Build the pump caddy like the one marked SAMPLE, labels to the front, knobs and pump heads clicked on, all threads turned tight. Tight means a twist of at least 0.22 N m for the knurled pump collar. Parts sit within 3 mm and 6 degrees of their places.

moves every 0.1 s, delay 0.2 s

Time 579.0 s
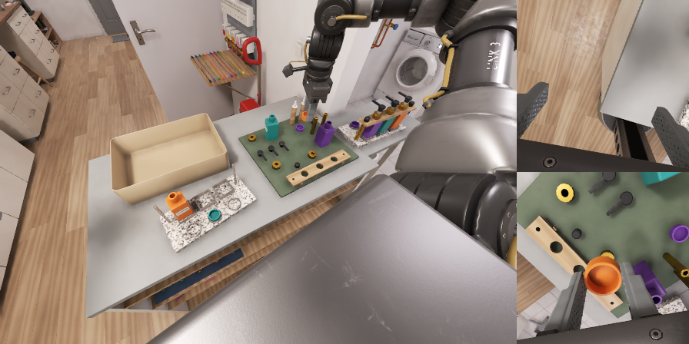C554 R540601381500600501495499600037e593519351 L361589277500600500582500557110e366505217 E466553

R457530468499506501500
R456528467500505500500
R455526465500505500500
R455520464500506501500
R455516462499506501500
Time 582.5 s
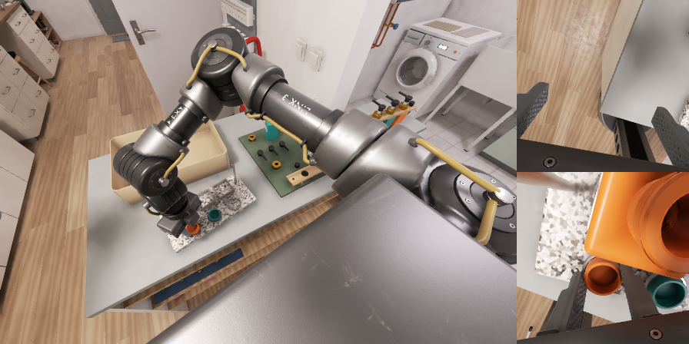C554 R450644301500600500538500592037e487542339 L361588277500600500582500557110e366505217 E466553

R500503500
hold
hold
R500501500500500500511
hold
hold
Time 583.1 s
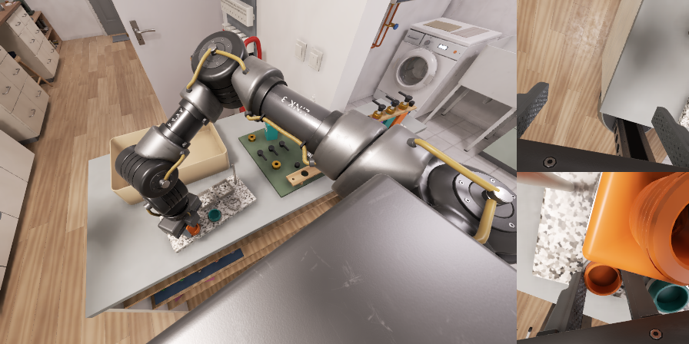C554 R450645301500600500538500592037e487544339 L361588277500600500582500557110e366505217 E466553

hold
R501494500
R502486501
R510481509500502500500
R522484522500506500500
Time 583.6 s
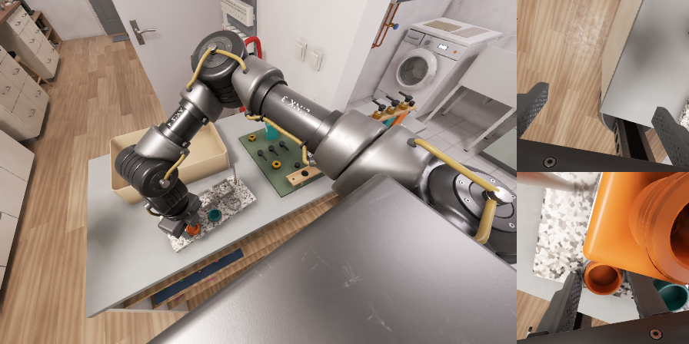C554 R451644301500600500538500592048e487543339 L361588277500600500582500557110e366505217 E466553

R533488534500510500500
R540491541500513500500e546489532
R542491543500513500488e551488531
R543492543500513500500e553490528
R543492543500513500500e557492526
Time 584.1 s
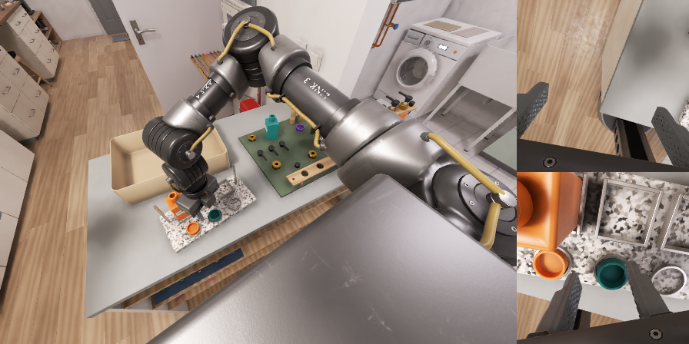C554 R463637315500600500551500586048e500538348 L361588277500600500582500557110e366505216 E466553

R543491543500512500500e559491522
R543492543500512500500
R542492543500513499500
R543492543500513499500
R543492543500513500500
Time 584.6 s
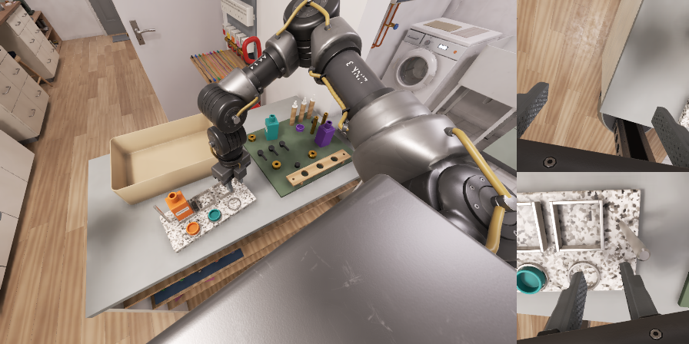C554 R484633336499600500568500574036e528533361 L361588277500600500582500557110e366505217 E466553

R542492544500513500500e557495503
R542492544500512500500e553495499
R542492544500512500500e548495496
R543492543500513499500e547499495
R542491543500513500500e543499493
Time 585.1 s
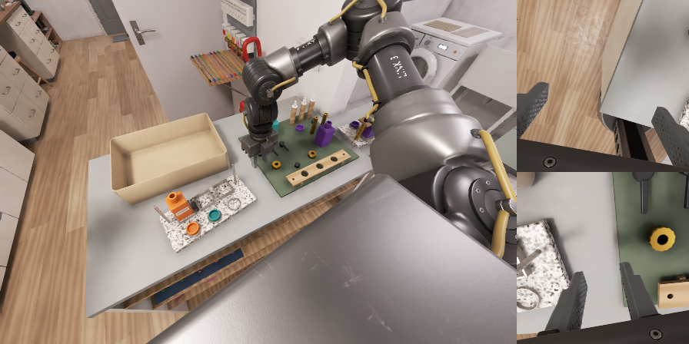C554 R504629357499600500582501557036e556531364 L361588277500600500582500557110e366505217 E466553

R543491543500513500500
R543491543501513500500
R543492543501513499500
R542492543500513499500
R542492543500513500500
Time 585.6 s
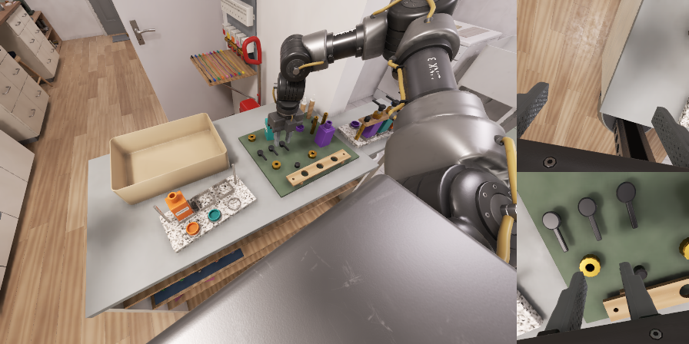C554 R525625379499600500593501538036e577531360 L361588277500600500582500557110e366505217 E466553

R542492543500513500500
R543492543501513499500e507498497
R543492544501513499500
R542491544501513499500
R540492542500512500500
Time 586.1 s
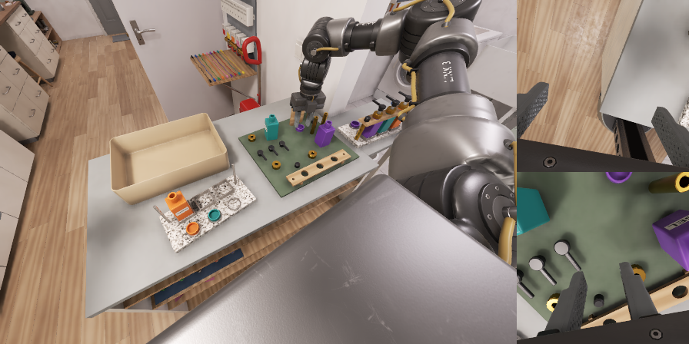C554 R546621400499600500599501517036e586532358 L361588277500600500582500557110e366505216 E466553

R536493538500511500500
R528498529501508499500
R516505518501505499500
R507509508
hold
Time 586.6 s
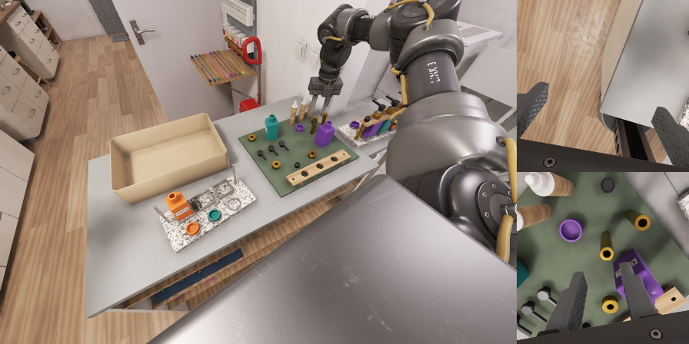C554 R563619417499600500600501499036e581534360 L361588277500600500582500557110e366505216 E466553

hold
hold
hold
R500509500
R499519500
R500529500e500519503
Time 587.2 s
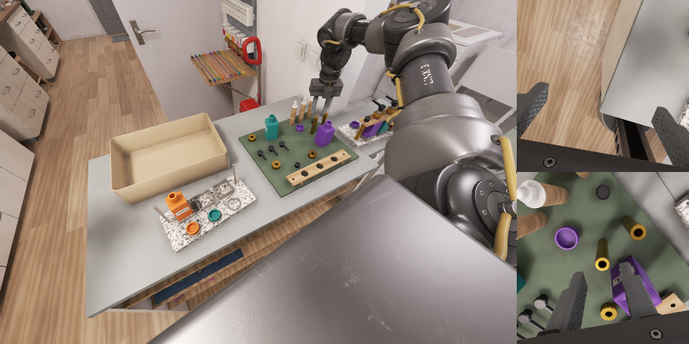C554 R564621419500600500600500498036e579535361 L361588277500600500582500557110e366505217 E466553

R500532500e500523503
R500527500
R500519500
R499509500
hold
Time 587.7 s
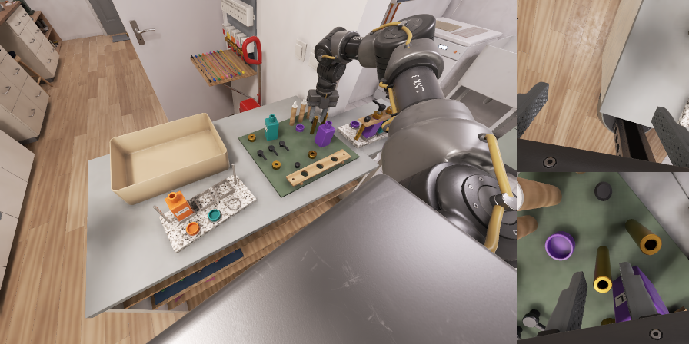C554 R564633419500600500600500498036e579544362 L361588277500600500582500557110e366505216 E466553

hold
R500499500500501500464
hold
hold
hold
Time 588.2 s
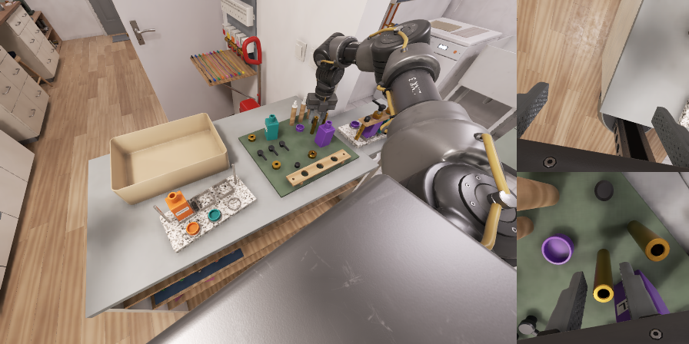C554 R564635419500600500600500498032e579545362 L361588277500600500582500557110e366505217 E466553

R500498499
R500490499
R499480499
R494475495
R487477488
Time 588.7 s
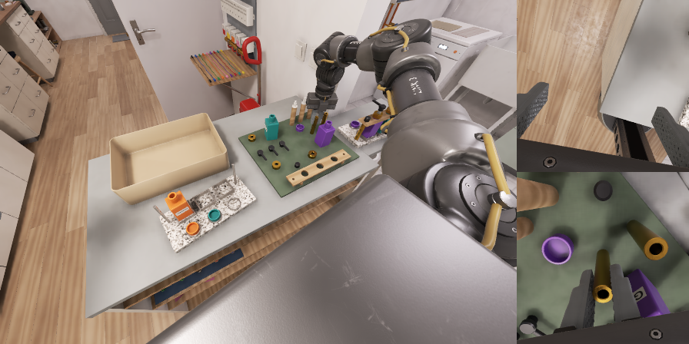C554 R564634419500600500600500497017e579544362 L361588277500600500582500557110e366505216 E466553

R475481477500501500500
R464483469
R458484464500501500500
R457484463499502500500
R456485462e497488499
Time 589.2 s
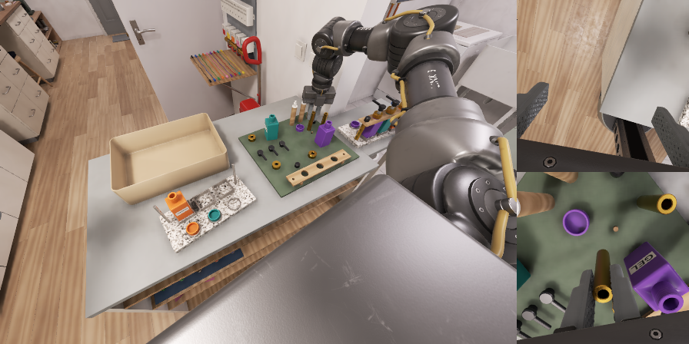C554 R555624411500600501600500496017e584538360 L361588277500600500582500557110e366505217 E466553

R456485462499502500500e490482500
R455485462e488481500
R457485462500502500500e484483501
R456484462e479480501
R456484462499502500500e476478501
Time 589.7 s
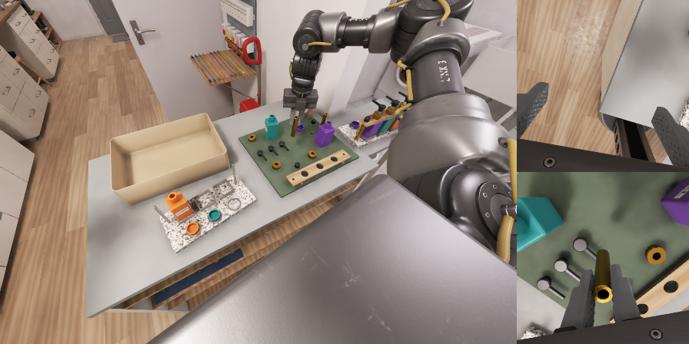C554 R534617393500600501600500494017e582532359 L361589277500600500582500557110e366505217 E466553

R456485462e472482502
R456485462499502500500e470485502
R456485462e466481500
R457485462500502501500e464477497
R457485462e462477495
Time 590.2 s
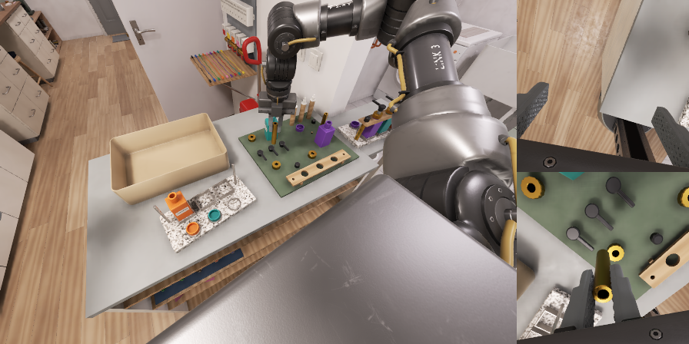C554 R513610375500600501600500491017e569523360 L361588277500600500582500557110e366505217 E466553

R457485462499502500500
R457484463499502500500
R458485464
R464489469500501500500
R472494475500501500500
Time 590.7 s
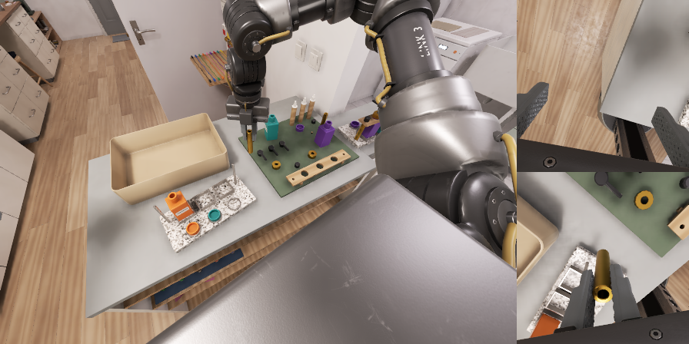C554 R492602357500600500599500488017e550513358 L361588277500600500582500557110e366505217 E466553

R483503485
R493510494
R499511499
hold
hold
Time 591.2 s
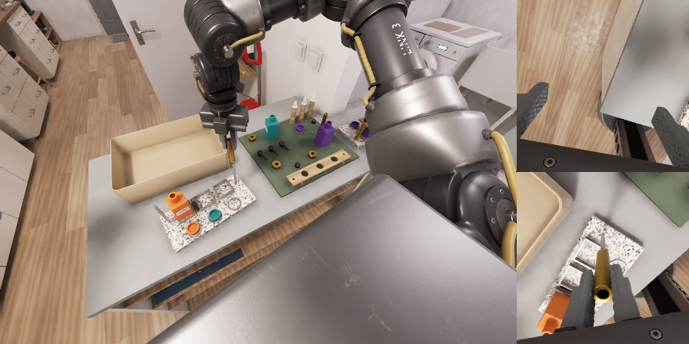C554 R480601346500600501599500486017e538512356 L361589277500600500582500557110e366505217 E466553

hold
hold
hold
hold
R500501500
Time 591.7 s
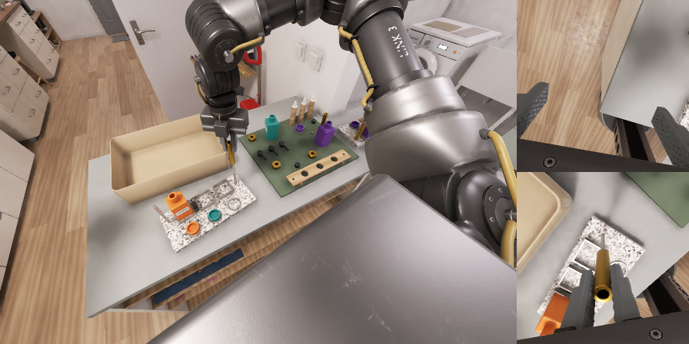C554 R480603346500600500599500486017e538513356 L361588277500600500582500557110e366505217 E466553

R500502500
R500503500
R500503500
R500504500
R500504500
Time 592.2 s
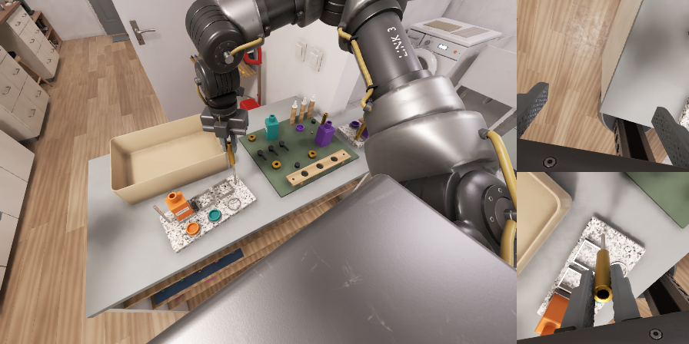C554 R480604346500600500599500486017e537514356 L361588277500600500582500557110e366505217 E466553

R501504500
R501504500
R500504499
R500504499
hold
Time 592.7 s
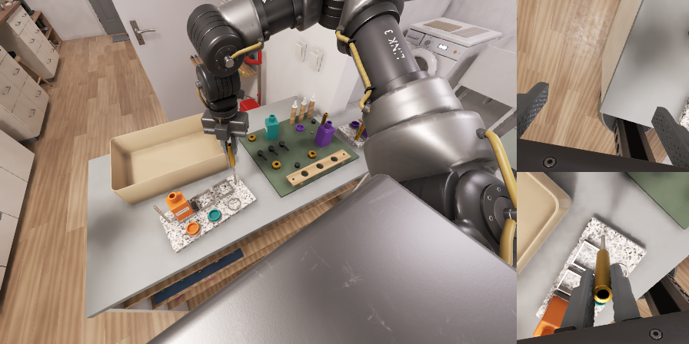C554 R480606346500600500599500486017e537515357 L361588277500600500582500557110e366505217 E466553

hold
hold
R500508500e498502501
R500518500e496509503
R500529500e495517506
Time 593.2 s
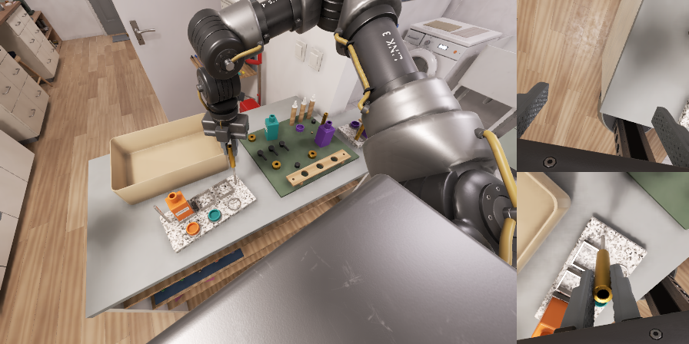C554 R480607346500600500599500486017e537516357 L361588277500600500582500557110e366505217 E466553

R500534500e493523507
R500537500e493525507
R500536500e493524506
R501531500
R500524500
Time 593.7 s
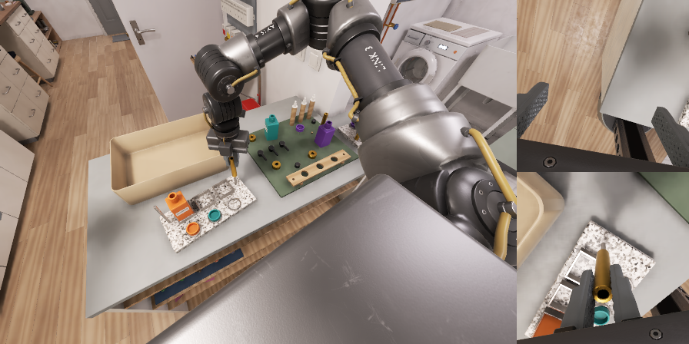C554 R480622346500600500599500486017e534524360 L361588277500600500582500557110e366505216 E466553

R500518499
R500513500500500500513
R501507500
R500502500
hold
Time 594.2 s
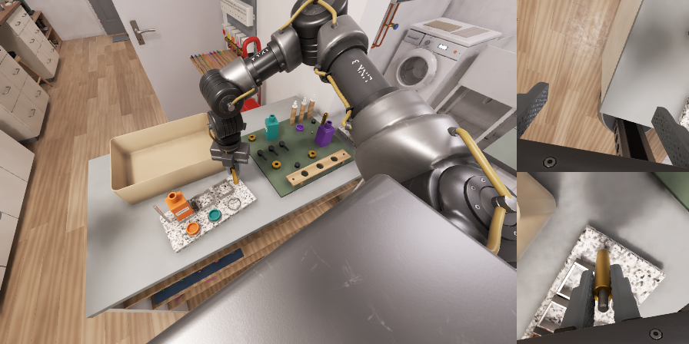C554 R480632346500600500599500486018e531533361 L361588277500600500582500557110e366505217 E466553

R500498499
R500490500
R501478501500500500524
R506465506
R513457513501500500500
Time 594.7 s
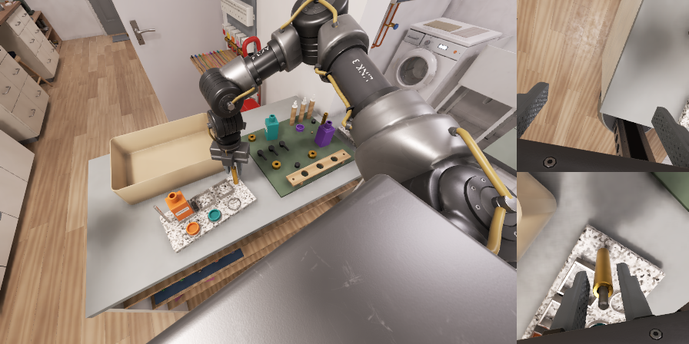C554 R480630346500600500599500486037e531532361 L361588277500600500582500557110e366505217 E466553

R522458524502499500500e532470496
R530466533502499500500e539476497
R536476539503498499500e540484498
R538484542503498499500e540493499
R539495543503498499500e537500500
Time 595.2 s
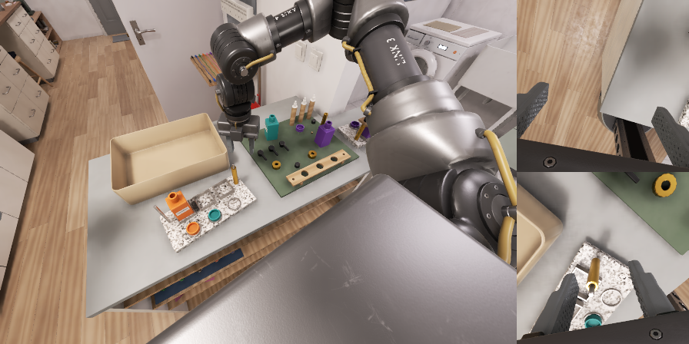C554 R489613357500600503599501487054e544520360 L361588277500600500582500557110e366505217 E466553

R538506543503499500500e534507501
R537515542504499500500e530512502
R537520541504498499500e527515502
R538520542504498499500e525514501
R538516543503498499500
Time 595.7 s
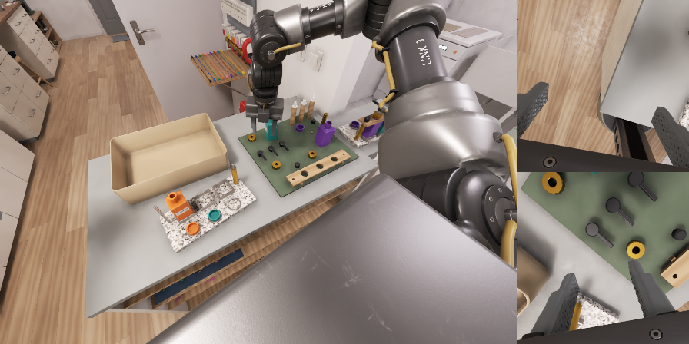C554 R508614377500600508600501490054e562521360 L361589277500600500582500557110e366505217 E466553

R538511543504498500500e526516500
R539507543504498500500e525519500
R540504544504499500500e521515499
R540503545504499500500e517511498
R539503544504498500500e515514499
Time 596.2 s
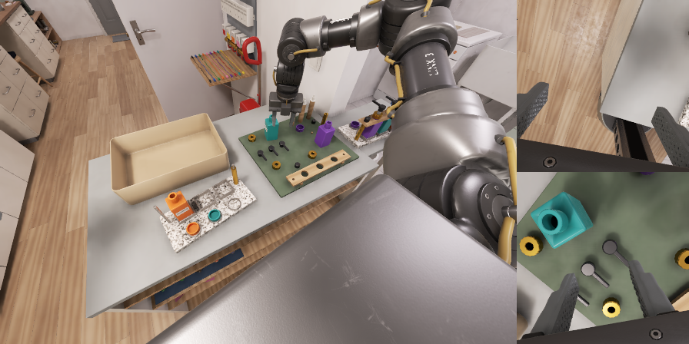C554 R526620398501599513600500494054e574529361 L361589277500600500582500557110e366505217 E466553

R538503543504498500500
R537506542504498499500
R534513539504498499500e503518502
R524528528
R514540516
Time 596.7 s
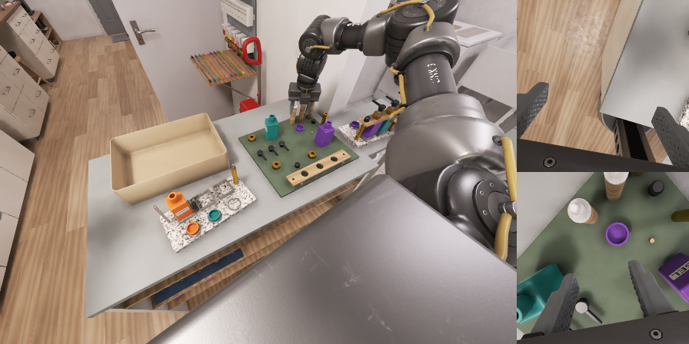C554 R545622420501598519600500497054e580535360 L361588277500600500582500557110e366505217 E466553

R505540507501500500500
R501530502
R499515500
hold
hold
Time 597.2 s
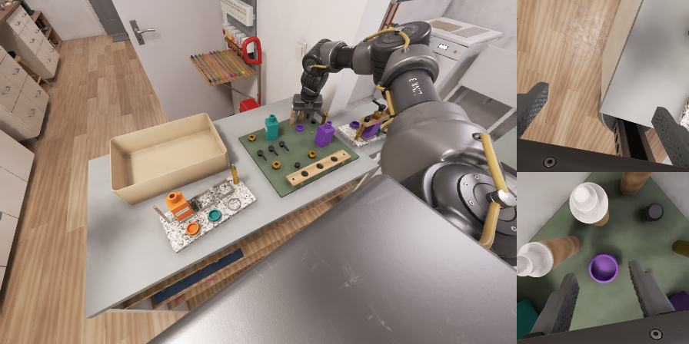C554 R551638425501598520600500498054e578546362 L361589277500600500582500557110e366505216 E466553

hold
hold
R499506500
R499512499
R499518499
R500519499
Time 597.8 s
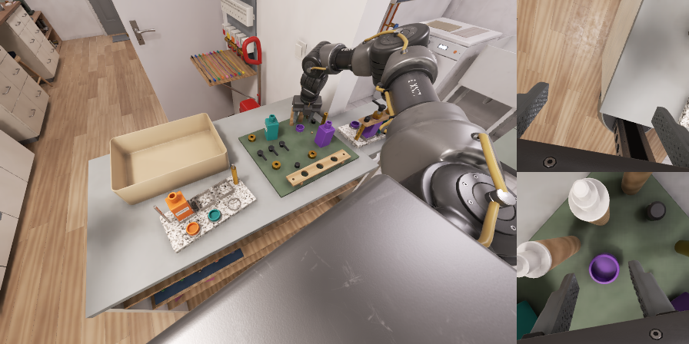C554 R550639426500598521600500498054e578547362 L361589277500600500582500557110e366505217 E466553

R500517500
R500512500
R500507500
hold
hold
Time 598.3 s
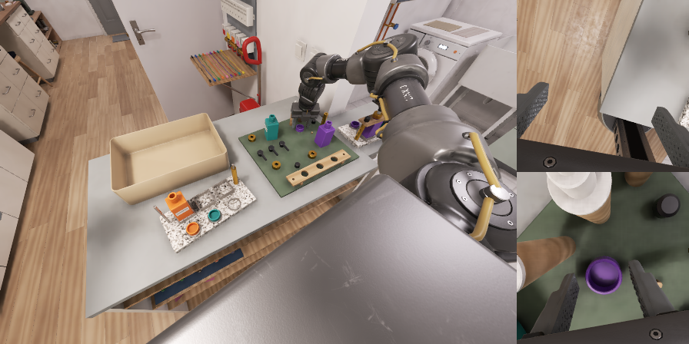C554 R550647425500598520600500498054e577551363 L361588277500600500582500557110e366505216 E466553

R500499499500500500479
hold
R500500500
hold
R500499500
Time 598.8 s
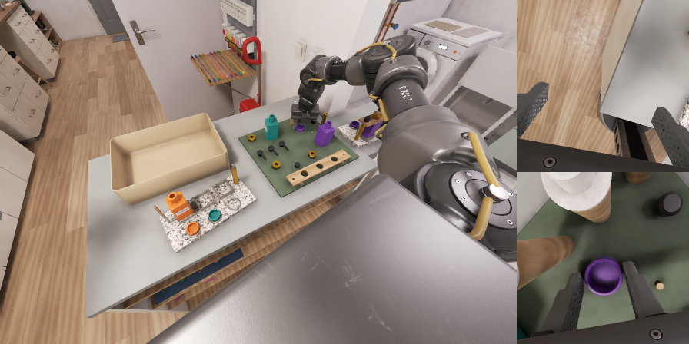C554 R550647425500598521600500498037e577552363 L361588277500600500582500557110e366505217 E466553

R499492498500500500494
R497484495
R488482482500499500500
R478485468
R469487456500498500500e513486495
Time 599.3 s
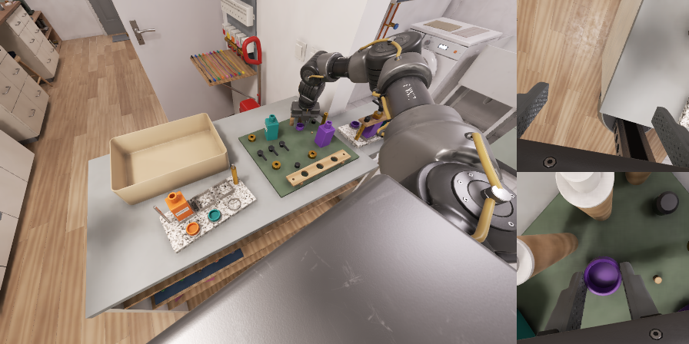C554 R549644424500598521600500498036e578550362 L361589277500600500582500557110e366505216 E466553

R466487452500498500500
R465487450499498500500
R465487450499498500500
R465487449499498500500
R465488449500498500500e486488503
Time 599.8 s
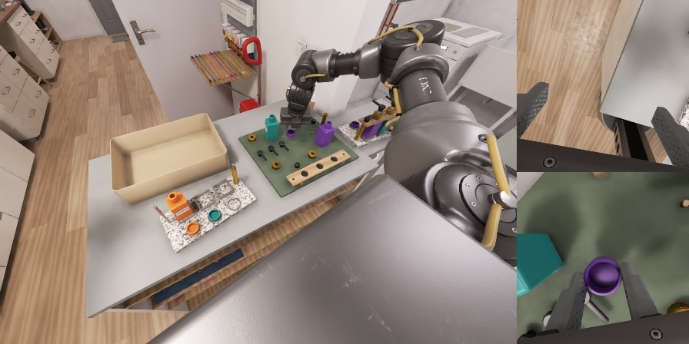C554 R534637403500598521600500501036e582544361 L361589277500600500582500557110e366505217 E466553

R465487450499498500500
R465486450499498500500
R465484450499498500500
R465482451499498500500e465484505
R466480451499497500500e455472501
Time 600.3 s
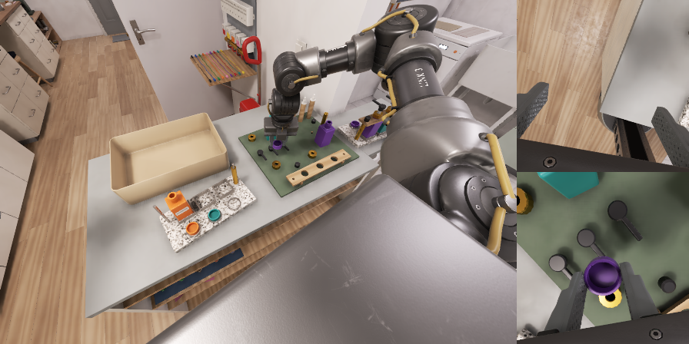C554 R518630378499598521600500504036e575539362 L361588277500600500582500557110e366505217 E466553

R466479451e452469499
R466482450500498500500e448474497
R465487450500498500500e442475493
R465498451499498500500e435478489
R466508451499498500500e432489487
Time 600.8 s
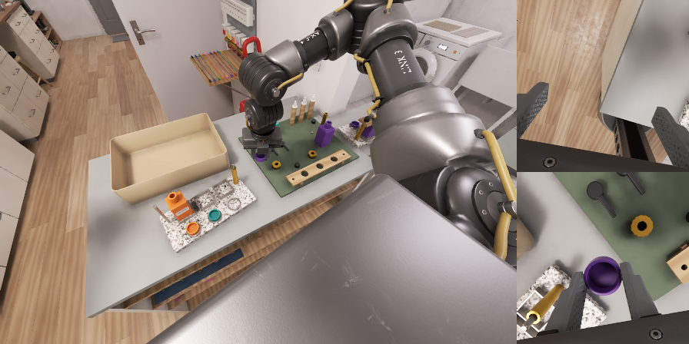C554 R502622355498598521600500508036e555528363 L361588277500600500582500557110e366505217 E466553

R466517452499498500500e432504487
R468523453
R472530459500498500500
R477537466
R486536480
